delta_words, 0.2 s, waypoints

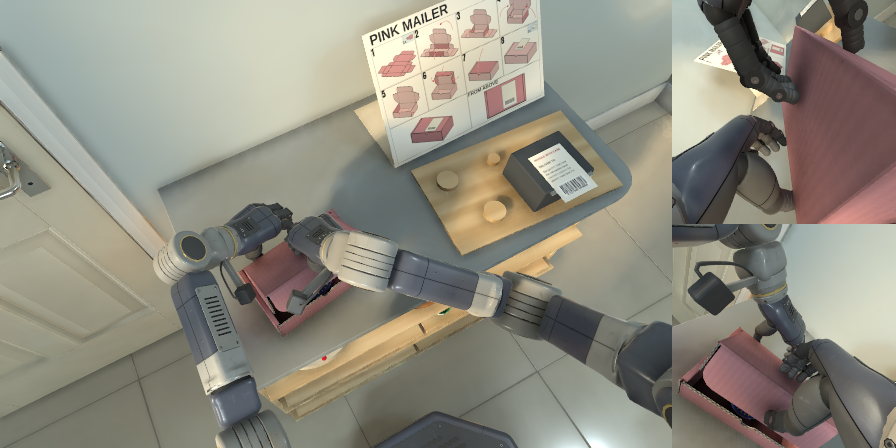R -87 792 336, -5 100 5, -65 -7 76, 53, tips 15 11 125, 21 79 125, 4 79 125, -12 80 121, -28 82 109. L -169 864 408, 6 98 21, -72 19 -67, 61, tips 14 -9 124, 21 -85 126, 4 -85 125, -13 -85 121, -28 -87 109. Base. Camera 915, -5 89 46, 100 6 0

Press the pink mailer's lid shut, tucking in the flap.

R left 4 down 13 away 5 tipaway 3 tipleft 3 close 15t500507499i500498500m500498500r500494500l500494500 L down 1 tipaway 0 close 1t501499501i500499500m500501500r500500500l500501500 B500500500
